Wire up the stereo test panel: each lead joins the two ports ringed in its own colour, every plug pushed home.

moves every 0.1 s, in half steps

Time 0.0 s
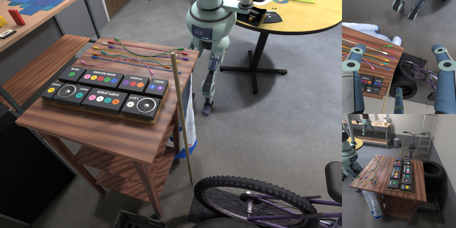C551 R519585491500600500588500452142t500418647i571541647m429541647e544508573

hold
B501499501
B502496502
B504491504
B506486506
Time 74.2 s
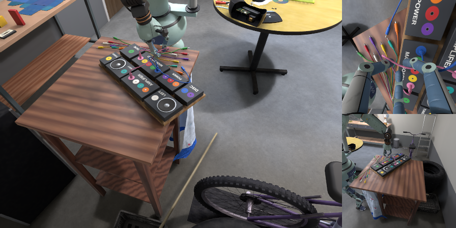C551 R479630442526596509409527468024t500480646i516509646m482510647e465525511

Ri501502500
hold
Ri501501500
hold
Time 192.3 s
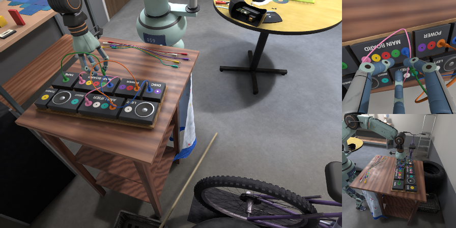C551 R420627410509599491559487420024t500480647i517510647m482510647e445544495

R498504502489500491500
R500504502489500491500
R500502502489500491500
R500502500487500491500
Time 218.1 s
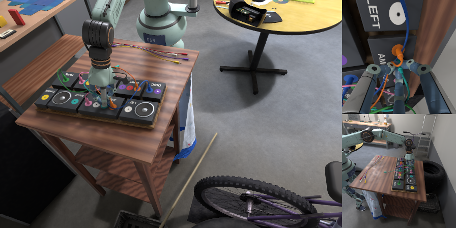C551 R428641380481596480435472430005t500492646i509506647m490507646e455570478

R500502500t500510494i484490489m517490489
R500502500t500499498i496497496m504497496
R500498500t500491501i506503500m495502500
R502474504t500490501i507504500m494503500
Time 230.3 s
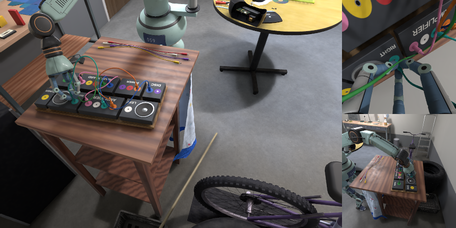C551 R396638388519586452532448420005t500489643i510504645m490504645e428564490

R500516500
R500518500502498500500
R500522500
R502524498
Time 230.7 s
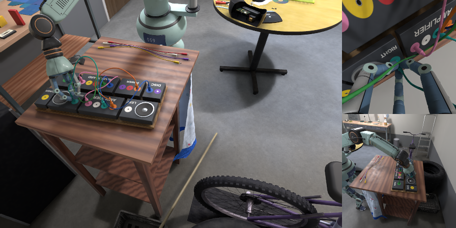C551 R396639388519586452532448421005t500490643i509505645m490505645e428565489

hold
hold
hold
hold
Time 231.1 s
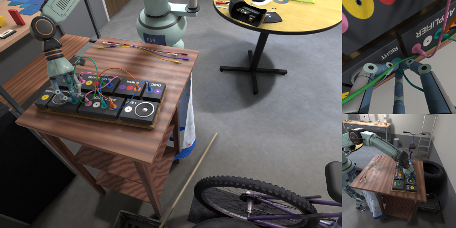C551 R396641388519586452532448421004t500491642i509505645m490505645e428565489

R500506500t500514492i473485480m527485479
R500502500t500505498i486493491m514492491
R500502500t500493502i502502499m498501499
R500496500t500490503i508506501m492505501
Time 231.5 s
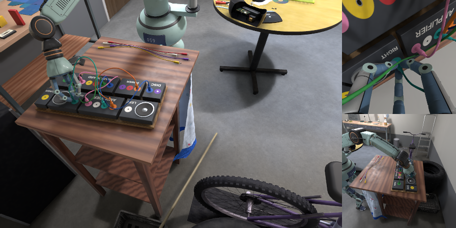C551 R396640388520586453532449420010t500487644i511506645m488506645e428565489

R500472502t500489503i508506501m492506501
R500440506t500493503i507505502
R497416510t500498501i503502501m498502501
R497406514t500501500
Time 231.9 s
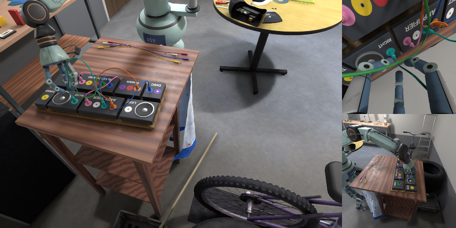C551 R396626389519586453532449420027t500479647i518511647m482511647e428560492

R499414518i499499500
R499432518
R499462510
Rm500499500
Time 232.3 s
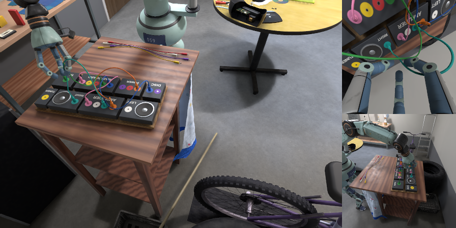C551 R396614392519586453532449420025t500480646i517510647m482511647e430553495

R500500500
hold
R500496502m502499499
R500474506t500504498i495497497m506497497
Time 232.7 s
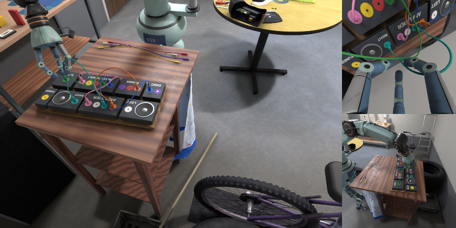C551 R396613392520586453532449420024t500480646i517510646m483509646e430553495

R499448514t500501500i499500500m501500500
R502434536504494504500t500505498i494496497m506497497
R504432558505486508500t500509496i489494494m511494494
R505442578509478515500t500512494i485491491m515491491
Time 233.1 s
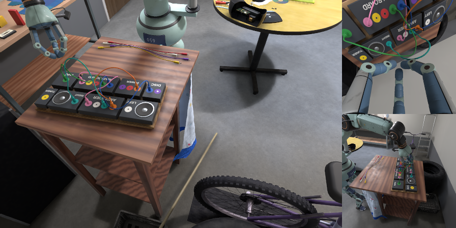C551 R396601400519587455538451421010t500486644i511506643m489506643e432544501

R506460593515472519500t500497502i502501502m498501502
R506478599515470519500t500492505i510506506m490506506
R506490603515470519500t500492504
R508500605515472517500
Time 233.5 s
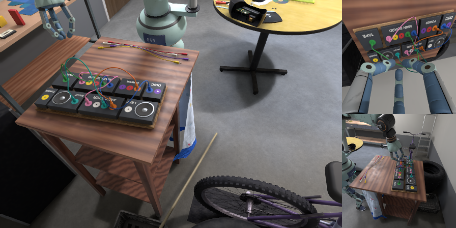C551 R397595421514593467560466428017t500483646i514508646m486508646e438530513

R508508605515474517500i502501501
R506516601513476517500
R506522601513476517500
R506530601513476517500
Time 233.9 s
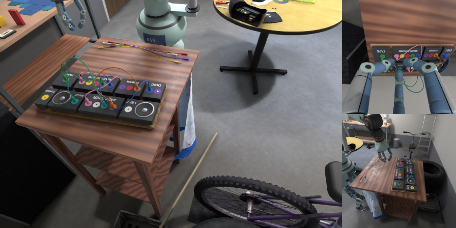C551 R399599447506598479578482440021t500481646i516509647m484509647e446519526

R506534599513476517500
R506538593513476515500
R508546593513476515500
R507552589513476517500
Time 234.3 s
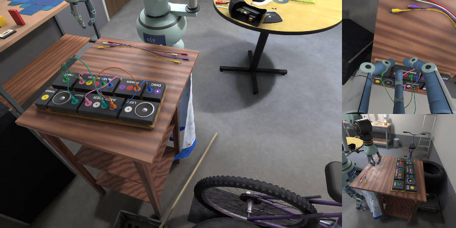C551 R400608468497599488589497454021t500481646i516509647m484509647e453513536

R507556585513476517500
R505566578513476517500
R506574572513474517500
R506578560513474517500
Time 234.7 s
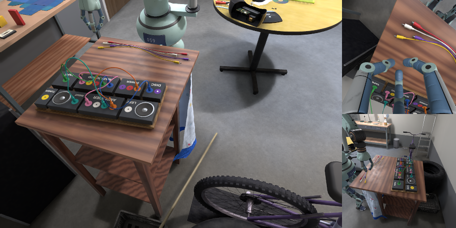C551 R401623485486599496595512473021t500481646i516509647m484509647e457511541

R505580550513476517500
R504576534511478515500
R503572522509480515500
R501558512507486510500
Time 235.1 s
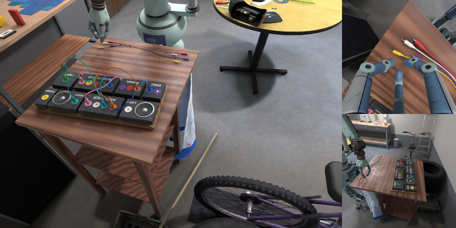C551 R402640492476597500596524490021t500481646i516509647m484509647e455513537

R502546506505490508500
R502524502504494504500
hold
R500500500
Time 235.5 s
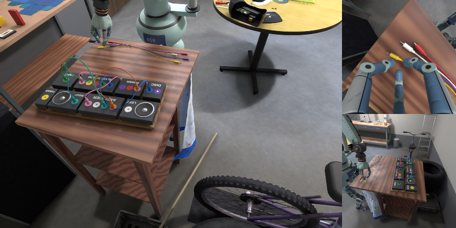C551 R402644493473596502596527494021t500481646i516509647m484509647e452515533

hold
R496502500
R486510499500500502500
R478516499
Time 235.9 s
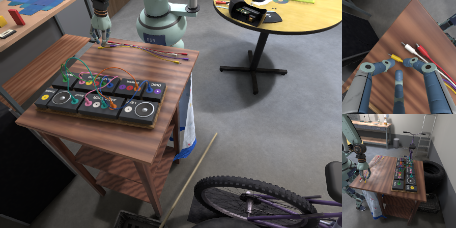C551 R400646493472596502596528494021t500481646i516509647m484509647e451515532

R482520499
R492520500
R498520500
R500520500
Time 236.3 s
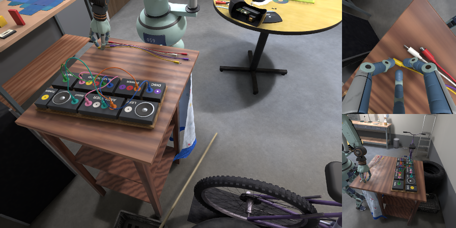C551 R398650492472596502596528494021t500481646i516509647m484509647e448518528

R496512500
R494504500
R490504499
R490506499t500499501
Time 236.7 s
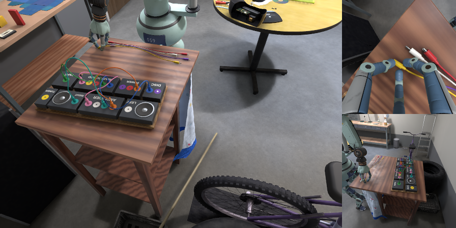C551 R397651492472596502596528494020t500482646i516509646m484509646e447518527

R492506500i500501500
hold
Rt500498501
Ri501501501
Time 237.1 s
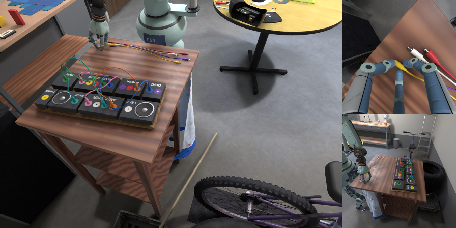C551 R396651492472596502596528494020t500483646i515509646m485509646e447518527

hold
R498504500i497498501m503498501
R496502500500498500500
R492502500t500499500i496498500m504498500
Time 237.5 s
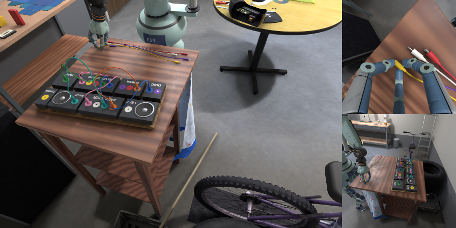C551 R396651492472596501596528494017t500482647i514508647m487508647e447518527

R492504500i501500500m505497500
R494504500i502501500m502498500
R494502502t500504499i496498498m503498498
R496500502t500507498i490495496m506497496
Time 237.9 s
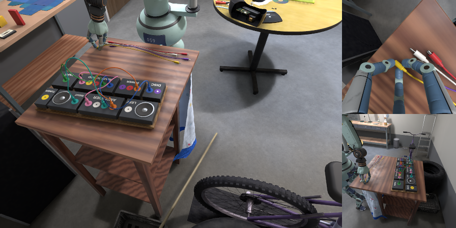C551 R395651492472596501596528495014t500483646i513507646m489506646e446519527

R498492500
R500482500
R500468500t500502499m507498497
R500460500m508498496
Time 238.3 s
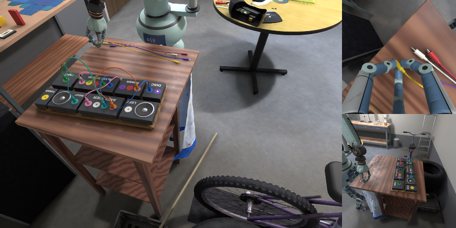C551 R395646492472596501596528495010t500486645i511505646m489505646e448517529

R500470500i493498496
Rm508499496
hold
Ri492498497
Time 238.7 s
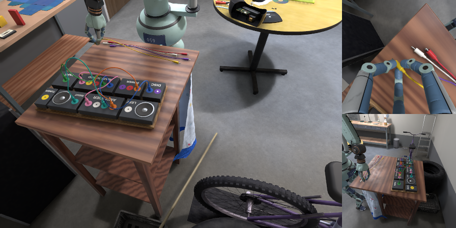C551 R395643492472596501596528495010t500486645i511506645m489505646e450516532

R500498500500502498500t500502499i491498496m509498496
R496486496496508492500t500503499i490497496m510498496
R493472490489516485500m511498495
R488462473485524479500i490497495
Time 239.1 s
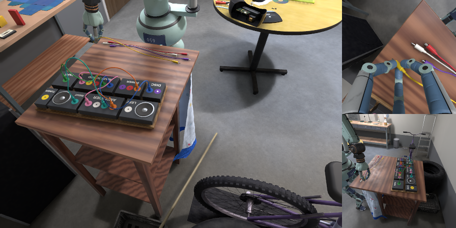C551 R394639490480598498597520485010t500486645i511506646m489505646e450515533

R481456455482530475500t500502499
R476458436480530475500i489497495
R473462422480528475500
R469468414480528475500t500501499
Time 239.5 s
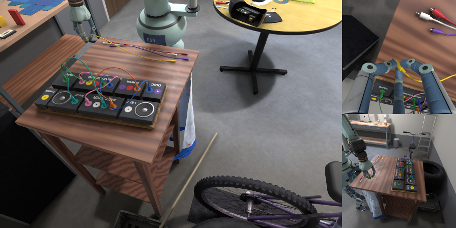C551 R389630475497599486592497462010t500486645i511506646m489506646e445517531

R469474410482528475500
R470480408483526477500m512498494
R468484408483524479500t500501500
R468488408483524481500
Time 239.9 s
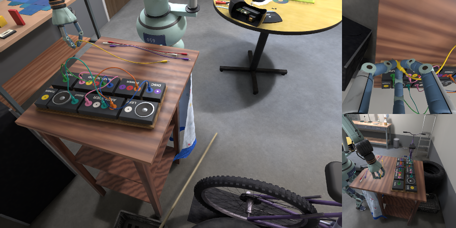C551 R382625455510596473581477447010t500486645i511506646m489505646e435524523

R468490406483524481500i490498495m511499495
R470494406483522479500
R470498408483522479500i489498495
R468502406481524481500
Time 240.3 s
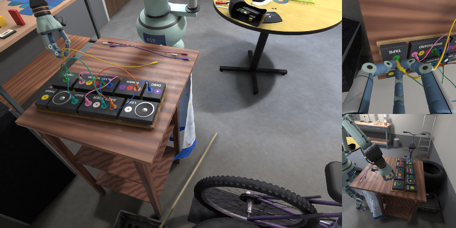C551 R375624433519589460566458438010t500486645i511506646m490506646e425536514

R468504408481526481500
R470508408481526479500
R468512408481528477500
R469518410481528477500
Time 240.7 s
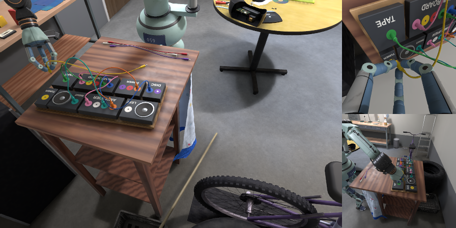C551 R369625415523581446547442434010t500486645i511506646m490506646e416551506

R471524416481528477500t501500500
R476530426483524481500
R482534441487518487500
R488534461i489499495
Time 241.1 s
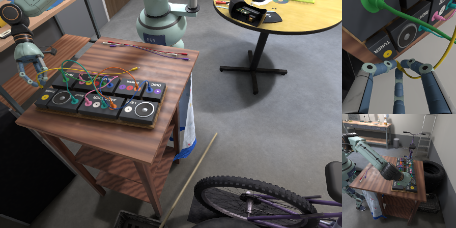C551 R364631398524570433526429435010t500486645i511506646m490506646e410568500

R493534478
R497522490498502500500
R498508498
hold
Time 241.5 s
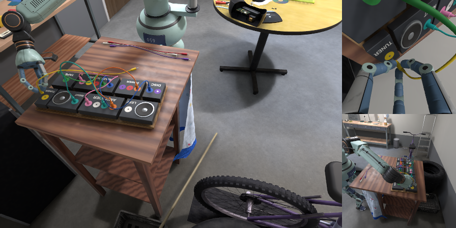C551 R363635396524570432525428435010t500486645i511506646m490506646e409574498

hold
hold
hold
R500508504494500498500
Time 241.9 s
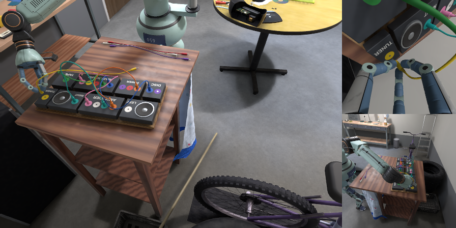C551 R363635396524569432525428436010t500486645i511506646m490506646e409574499

R500514506488500495500
R498514502
R496512496
R498510496
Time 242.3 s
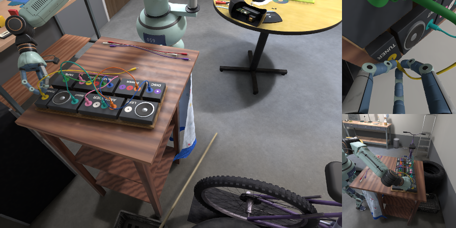C551 R363638396525565429524424439010t500486645i511506646m490506646e408575499

R500510500
hold
hold
hold
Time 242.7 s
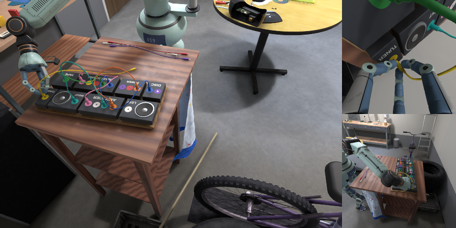C551 R363639396525565429524424439010t500486645i511507646m490506646e408575499

hold
R500510498498500500500
R500514498
R500512500
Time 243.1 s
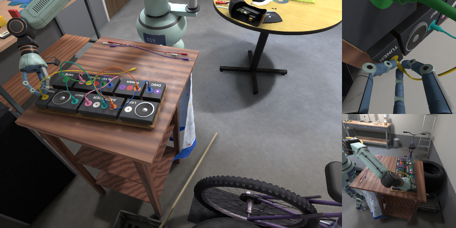C551 R363639396525565428524424440011t500486645i511508646m490507646e408576499

Rt500499500
Rt500503498i491493495m508494495
hold
Rt500505498i489492494m511493494
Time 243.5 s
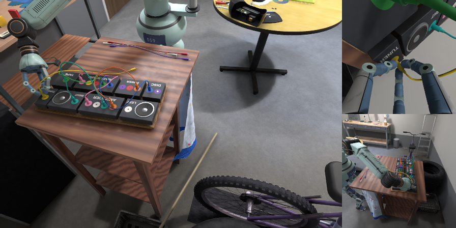C551 R363640396525565428524424440010t500487644i511507646m490506645e408576499

R500508500502498498500t500510495i481490488m518490488
Rt500512494i477488485m522488485
R500508498502500500500
R502508498i477488484m522489485
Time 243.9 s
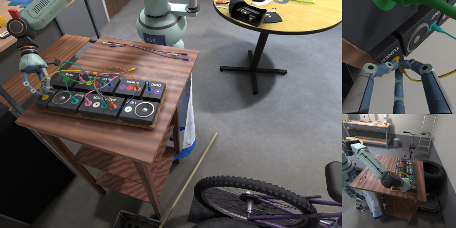C551 R363640396525565429524424439007t500490643i511506645m490505645e407577499

hold
hold
R500504498t500505497i488494493m512494493
R500500500t500499500i499500500m500499500
R500500500t500498500i502501500m498501500
